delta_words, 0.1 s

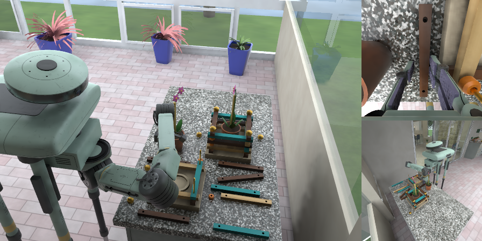R -59 947 1011, 0 100 0, -18 0 -98, 33. Base. Camera 967, 0 59 81, 100 0 0

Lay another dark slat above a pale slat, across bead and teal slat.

R right 0 close 33 B500500500
